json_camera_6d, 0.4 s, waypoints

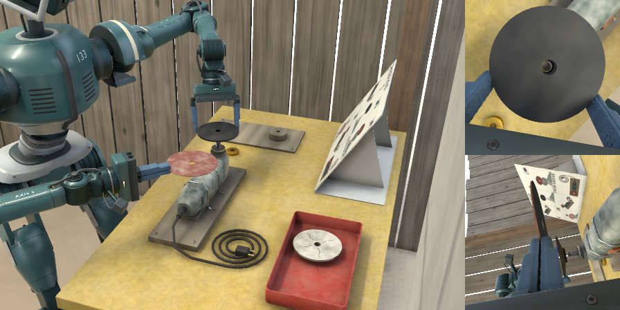R -161 32 1324, 90 -21 38, -1 87 49, 0. L -45 -79 1554, 5 98 22, -98 8 -17, 104. Base. Camera 858, 0 -87 -49
{"right": {"position": [-0.161, 0.032, 1.324], "rotation": [0.431, 0.448, -0.784, -0.008, 0.870, 0.493], "gripper": 0.000}, "left": {"position": [-0.045, -0.079, 1.554], "rotation": [0.179, 0.206, -0.962, -0.983, 0.082, -0.165], "gripper": 0.104}, "base": [0.000, 0.000, 0.000]}

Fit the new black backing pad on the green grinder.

{"right": {"position": [-0.161, 0.032, 1.324], "rotation": [0.430, 0.448, -0.784, -0.007, 0.870, 0.493], "gripper": 0.000}, "left": {"position": [-0.043, -0.074, 1.557], "rotation": [0.180, 0.205, -0.962, -0.983, 0.082, -0.166], "gripper": 0.093}, "base": [0.000, 0.000, 0.000]}
